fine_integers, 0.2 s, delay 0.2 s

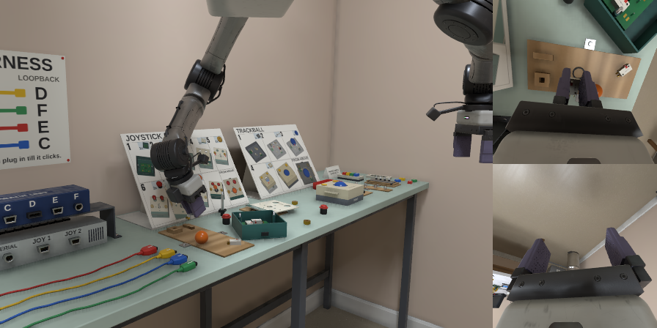R 537 87 247, 0 0 -100, 0 100 0, 94. L -128 227 79, 33 32 -89, 70 -72 0, 18. Base. Camera -45 -825 362, 5 99 -15, 100 -5 1
53675,8703,24702,22,31410,-5,9400,-12757,22652,7922,-26740,-10863,-6571,1756,0,0,0

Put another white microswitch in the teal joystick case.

53693,8698,24717,21,31416,-7,9400,-480,24941,9330,-29110,-5626,-7195,1055,-11,-9,4
